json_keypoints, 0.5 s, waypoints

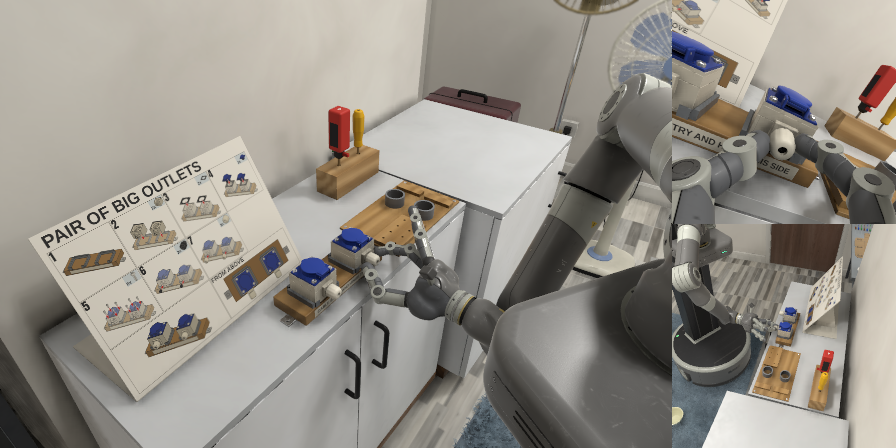R 576 73 52, 89 45 2, 41 -81 42, 20, tips 0 -25 176, 30 123 159, 0 19 179, -30 121 160. Base. Camera -88 411 674, 76 -29 -58, -36 -93 -1
{"arm": {"points": [468.8, 18.2, 50.3, 567.6, 88.9, 43.9, 583.9, 56.1, 60.7], "thumb": [0.0, -24.5, 175.9], "index": [30.3, 122.6, 159.0], "middle": [0.0, 19.0, 178.5], "ring": [-30.3, 121.4, 160.0]}, "base": [0.0, 0.0, 0.000]}

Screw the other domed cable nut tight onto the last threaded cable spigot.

{"arm": {"points": [467.9, 19.0, 49.9, 565.9, 91.9, 44.2, 585.0, 52.5, 60.3], "thumb": [0.0, -28.2, 175.9], "index": [30.3, 123.4, 158.7], "middle": [0.0, 23.0, 178.9], "ring": [-30.3, 122.1, 160.1]}, "base": [0.2, 0.0, 0.000]}
